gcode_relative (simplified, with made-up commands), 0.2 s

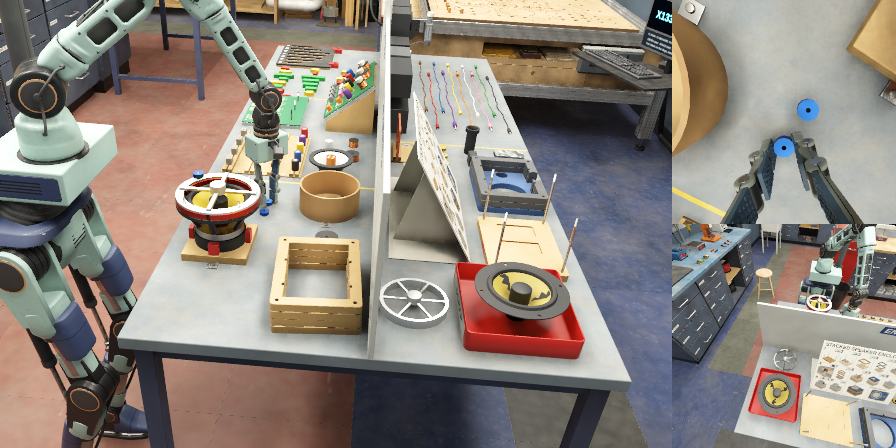R 470 212 24, 1 1 -100, -68 -73 -1, 24. Base. Camera 757 -1196 831, -6 85 -53, 99 10 4

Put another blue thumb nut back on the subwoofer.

G91 G1 X-0.1 Y0.0 Z4.9 A0.0 B0.0 C0.0 S18.8
